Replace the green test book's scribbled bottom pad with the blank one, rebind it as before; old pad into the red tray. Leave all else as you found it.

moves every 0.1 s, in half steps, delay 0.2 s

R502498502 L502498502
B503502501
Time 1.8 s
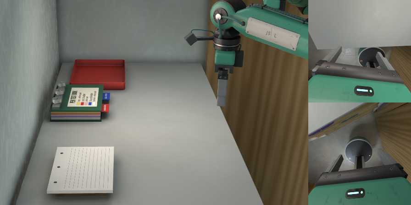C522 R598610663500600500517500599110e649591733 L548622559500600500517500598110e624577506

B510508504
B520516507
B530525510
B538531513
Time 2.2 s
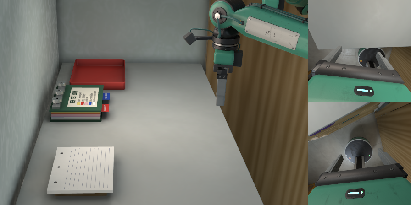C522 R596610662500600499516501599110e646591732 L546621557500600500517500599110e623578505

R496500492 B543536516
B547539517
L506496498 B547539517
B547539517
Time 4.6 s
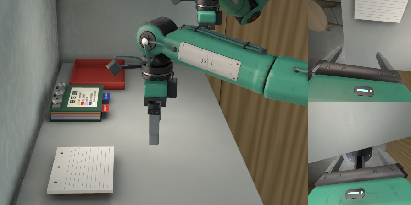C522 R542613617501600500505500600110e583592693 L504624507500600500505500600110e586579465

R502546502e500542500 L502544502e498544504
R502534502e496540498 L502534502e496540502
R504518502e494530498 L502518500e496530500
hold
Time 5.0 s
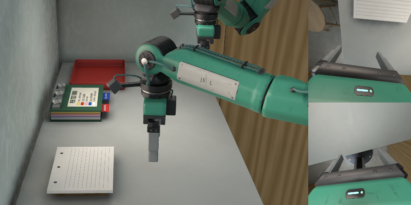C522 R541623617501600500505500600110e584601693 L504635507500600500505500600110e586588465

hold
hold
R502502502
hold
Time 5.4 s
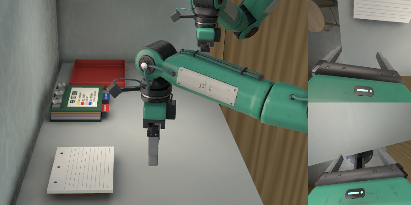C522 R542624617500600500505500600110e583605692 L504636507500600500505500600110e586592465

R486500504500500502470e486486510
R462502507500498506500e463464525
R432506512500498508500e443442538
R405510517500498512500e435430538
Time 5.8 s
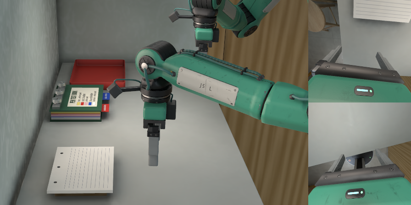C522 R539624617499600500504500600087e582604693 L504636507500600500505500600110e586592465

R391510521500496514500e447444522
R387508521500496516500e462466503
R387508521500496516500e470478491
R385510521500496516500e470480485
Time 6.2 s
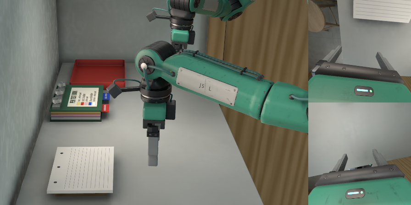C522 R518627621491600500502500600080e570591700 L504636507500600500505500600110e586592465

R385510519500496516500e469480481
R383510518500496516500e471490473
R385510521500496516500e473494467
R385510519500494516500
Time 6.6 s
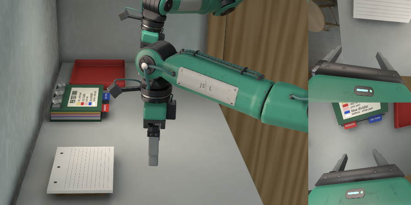C522 R492630625480598500499500600080e563586697 L504636507500600500505500600110e586592465

R387510519500496516500
R391510519500496516500
R405508515500496514500
R430504512500498512500
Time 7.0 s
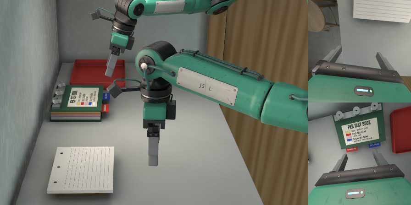C522 R466632629469595499496500600080e556584690 L504636507500600500505500600110e586592465

R456502509502498508500
hold
R500498500500500502500
hold
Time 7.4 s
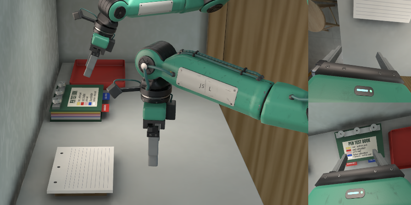C522 R452634631463593498494499600080e551580683 L504636507500600500505500600110e586592465

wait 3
R504498502
hold
R504498502
hold
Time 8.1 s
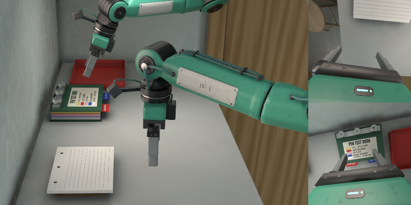C522 R452634631463593498494500600080e551580683 L504636507500600500505500600110e586592465

hold
R502520502
R500544502
R498560500
R498564500
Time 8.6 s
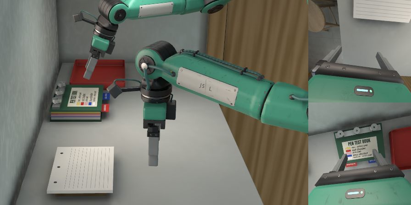C522 R452635631463593498494500600080e551581683 L504636507500600500505500600110e586592465

R500558500e501508478
R502544502
R502530502
R502522502
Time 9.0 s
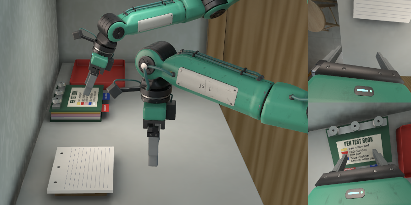C522 R451650631463593498494500600080e552584678 L504636507500600500505500600110e586592465

R502518502
R504516502
R504514502
R504514502500500500500
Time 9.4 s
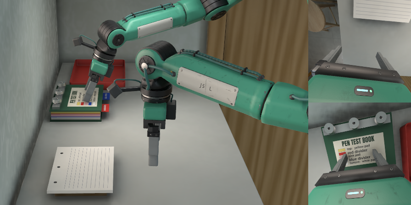C522 R451654631463593498494500600080e552585676 L504636507500600500505500600110e586592465

hold
hold
R520516499500498498500
R540516493500496498500
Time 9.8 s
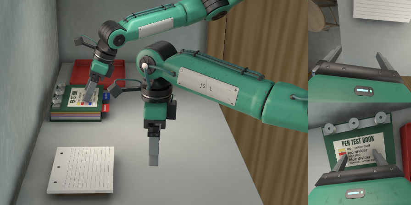C522 R451654631461592498494500600080e552585676 L504636507500600500505500600110e586592465

R568518488500494496500
R589518485500492496500
R597518485500490496500
R595518485502490494500e539520537
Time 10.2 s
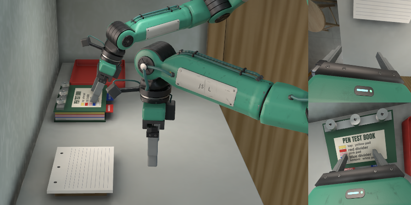C522 R459654629461592496491500600080e556588681 L504636507500600500505500600110e586592465

R593518485502490494500e537516535
R593518485502490494500e539518531
R595518485502490496500e539518529
R593518485502490496500
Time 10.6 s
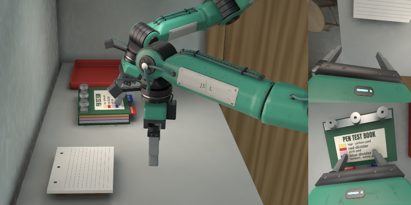C522 R475654626461592494486500599080e566593691 L504636507500600500505500600110e586592465

R582518487502490494500
R566518490502492494500
R542518495
R522518499
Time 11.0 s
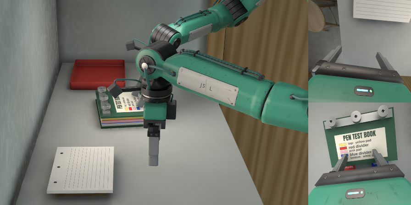C522 R493654622461592491480501598080e574596698 L504636507500600500505500600110e586592465

hold
hold
R512506500
R508494500
R502484502
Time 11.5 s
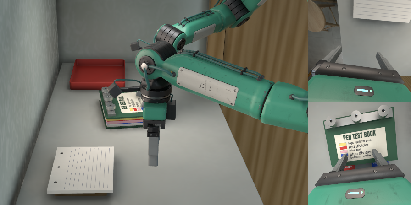C522 R495654622461592491479500598080e576597699 L504636507500600500505500600110e586592465

R498474502500502496462
R504472504501518482500
R510474504499538464500
R506472496497562454500
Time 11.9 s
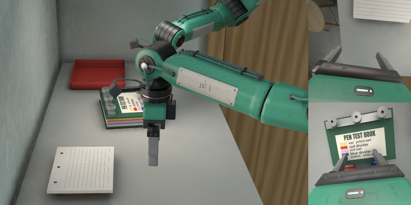C522 R496652622464593492479501598074e574596699 L504636507500600500505500600110e586592465

R502472488495580452500e454498425
R489480476495590468500e462502423
R477490467496598484500
R471496463498600494500
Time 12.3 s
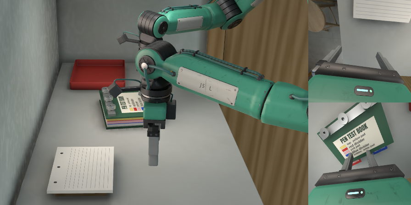C522 R496646621493600499523502597042e567596687 L504636507500600500505500600110e586592465

R465498461500602500500
R463500459502602502500
R463500459502602502500e484498419
R465498459500600502500e482492425
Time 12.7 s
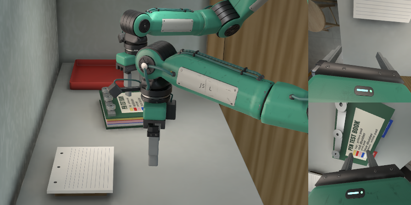C522 R490645613500600500584500555042e563598670 L504636507500600500505500600110e586592465

R465498461500598502500e482488425
R473498469500580502500e486486438
R481498477500560502500
R490498490500532502500
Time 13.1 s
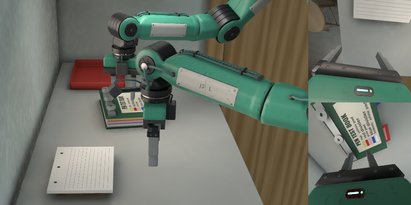C522 R481645603501600500598499481042e560597653 L504636507500600500505500600110e586592465

R498498498500510500500
hold
R502498502500500502500
hold
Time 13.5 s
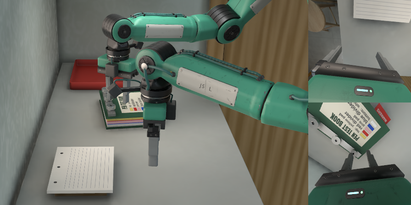C522 R478645600500600500589500455042e559596647 L504636507500600500505500600110e586592465

hold
R492498506
R480498509
R476496509
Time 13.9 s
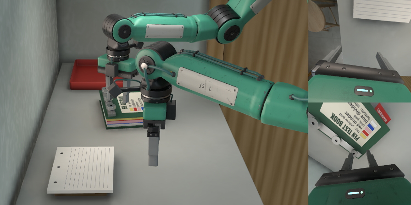C522 R478645600500600500589500454042e559596647 L504636507500600500505500600110e586592465

R480496507
R490498506
hold
hold
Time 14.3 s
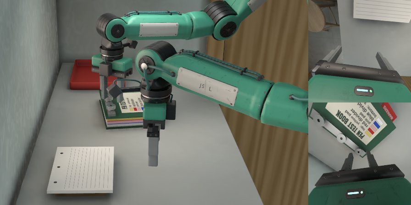C522 R473645601500600500589500455042e556592646 L504636507500600500505500600110e586592465

hold
L502498502
R502506500
R504520500
R504530502
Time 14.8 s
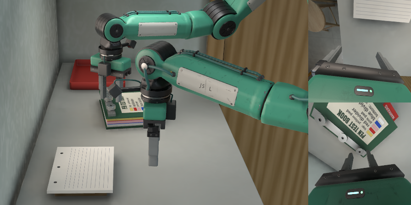C522 R473645602500600500589500455042e555592646 L504636507500600500505500600110e586592465

R502532502
R502522502
hold
R504500502500500500500
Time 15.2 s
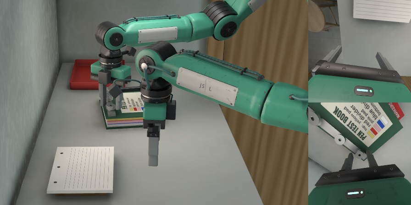C522 R473651601500600500589500455042e556593644 L504636507500600500505500600110e586592465

R504498502500500500479
hold
hold
hold
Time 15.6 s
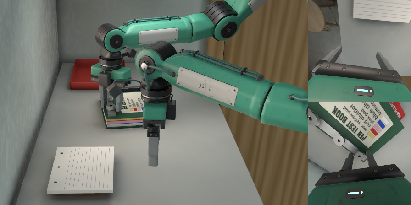C522 R473652602500600500589500455030e556593644 L504636507500600500505500600110e586592465

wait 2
R502498502500452500490
R502496502500404500500
R502496502500388500500e479480521
R502496500500386500500
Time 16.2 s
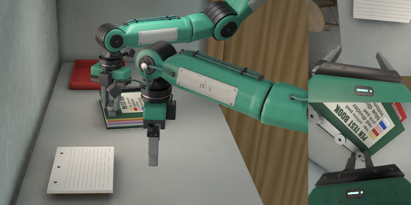C522 R473652602500600500595500468027e556592645 L504636507500600500505500600110e586592465

R502496502500388500500
R502496502500386500500
R502496502500386500500
R502496502500386500500e482480513
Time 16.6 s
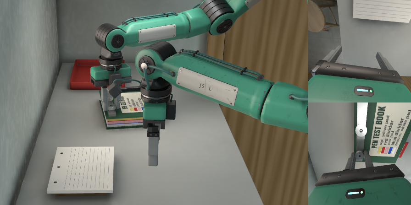C522 R473652602500600500591500541026e553589650 L504636507500600500505500600110e586592465

R502496502500388500500
R502496502500386500500
R502496502500386500500
R502496502500388500500
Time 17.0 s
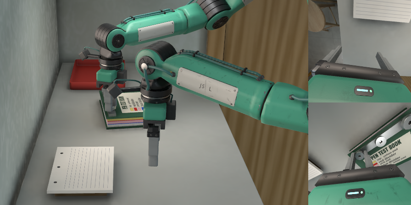C522 R473652601500600500518500598026e550586654 L504636507500600500505500600110e586592465

R502496502500386500500e482476509
R502496502500386500500
R502496502500386500500
R502494502500388500500
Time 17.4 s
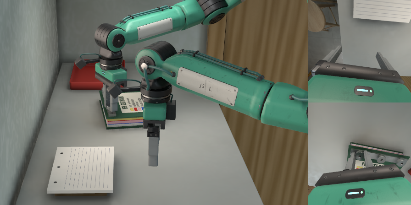C522 R473652601500600500437500578026e547583657 L504636507500600500505500600110e586592465

R502494502500386500500
R500494504500386500500
R500494504500388502500
R502494502500388502500e488478502
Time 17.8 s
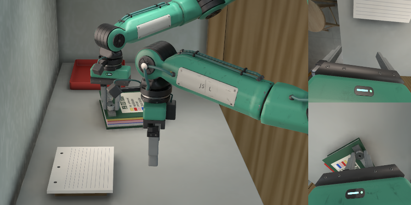C522 R473652601500600500400500502026e545580659 L504636507500600500505500600110e586592465

R502494502500386500500
R502494502500386500500
R502494500500386500500
R502494500500386500500
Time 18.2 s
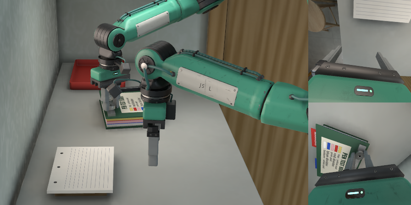C522 R473652602501600500433500426026e543576660 L504636507500600500505500600110e586591465

R502494500500386502500
R502494500500394502500
R502494500500436500500
R502494500500476500500
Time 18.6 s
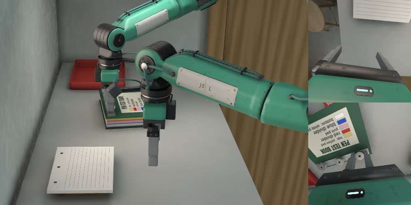C522 R473652602500600500513500401026e542573661 L504636507500600500505500600110e586592465

hold
hold
R502494500500552500510e498498494
R502494500500602500509
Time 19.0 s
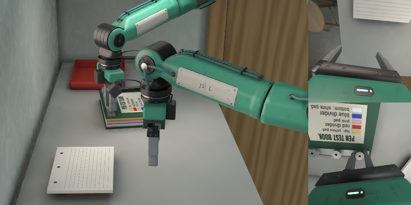C522 R473652602501600501541500409026e541573661 L504636507500600500505500600110e586592465

R504496502500618500500
R504500502500618502500
R504500502500620500500
R504500502500620500500e506510488
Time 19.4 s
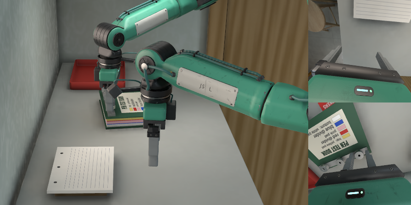C522 R473652601501600500483500401035e542574661 L504636507500600500505500600110e586592465

R502498502500618500500
R502498502500618500500
R504500502500618500500
R504498502500620500500
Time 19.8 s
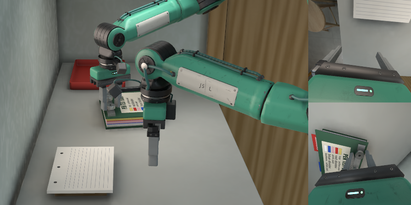C522 R473652601500600500412500452035e544577660 L504636507500600500505500600110e586592465

R504498502500620500500
R502498502500618500500e506510486
R502498502500618500500
R502498502500618500500
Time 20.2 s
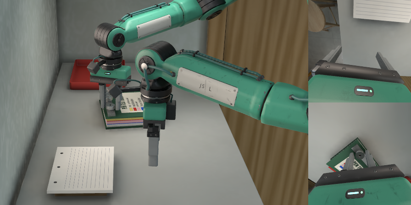C522 R473652601500600500404500528035e546581658 L504636507500600500505500600110e586592465

R504498500500618500500
R504498500500620500500
R502498502500618500500e507508482
R504498504502618500500
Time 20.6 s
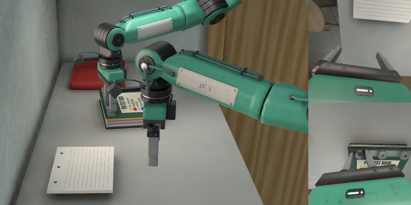C522 R473652601500600500473500596035e549585656 L504636507500600500505500600110e586592465

R504498502502618500500
R502498500500618502500
R502498502500618502500
R504498502500618500500
